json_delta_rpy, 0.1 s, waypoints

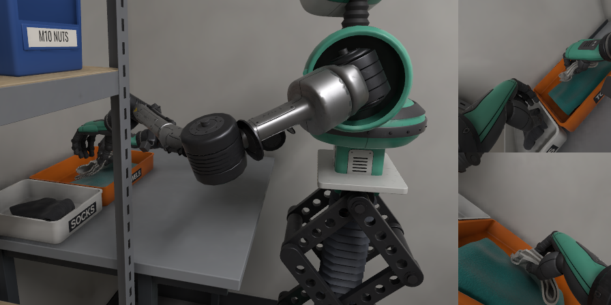R 736 -74 82, 62 6 -79, 78 8 62, 7, tips 16 32 125, 22 55 127, 3 54 128, -13 49 122, -28 49 109. L 649 103 152, 30 -8 -95, -91 28 -31, 25, tips 15 -27 124, 21 -67 125, 4 -67 125, -13 -68 121, -28 -70 110. Base. Camera 103 946 470, 20 -94 -29, -97 -23 5

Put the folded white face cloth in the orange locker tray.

{"right": {"position": {"x": -4.0, "y": 0.9, "z": -5.5}, "rotation": {"roll": -0.1, "pitch": -1.4, "yaw": 0.7}, "grip": 0.00, "thumb": {"thumb_x": 1.0, "thumb_y": 19.8, "thumb_z": -5.7}, "index": {"index_x": -2.2, "index_y": -13.4, "index_z": -5.3}, "middle": {"middle_x": 0.9, "middle_y": -9.0, "middle_z": -4.3}, "ring": {"ring_x": -0.2, "ring_y": -2.0, "ring_z": -0.5}, "little": {"little_x": 0.1, "little_y": 0.0, "little_z": 0.0}}, "left": {"position": {"x": -0.7, "y": 0.8, "z": 0.5}, "rotation": {"roll": 0.0, "pitch": 0.1, "yaw": -0.2}, "thumb": {"thumb_x": -0.5, "thumb_y": 0.5, "thumb_z": 0.1}, "index": {"index_x": 0.1, "index_y": -0.4, "index_z": 0.1}, "little": {"little_x": 0.0, "little_y": 0.2, "little_z": 0.0}}, "base": {"forward": 0.3, "left": 0.0, "turn_left": 0.0}}
